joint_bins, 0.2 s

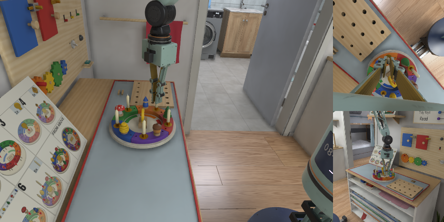R joints 33 50 110 0 20 -73, 642 -401 109, 0 0 -100, -64 77 0, 10. Torso joints 160. Base. Camera 669 435 557, -7 -85 -52, -100 5 6

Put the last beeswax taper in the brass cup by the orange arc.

128 128 128 128 128 128 33 128 128 128 128
